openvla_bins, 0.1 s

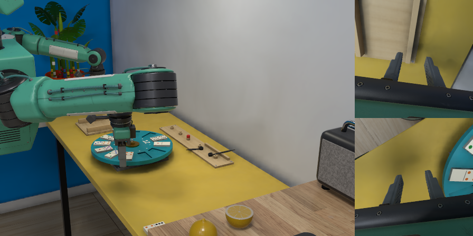R -177 134 1470, 0 94 34, -20 -34 92, 42. L -348 -66 2036, 0 94 33, -46 -30 84, 42. Base. Camera 1461, 0 -94 -33

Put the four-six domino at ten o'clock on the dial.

136 134 112 128 123 126 97 128 128 128 128 128 128 97 128 128 128
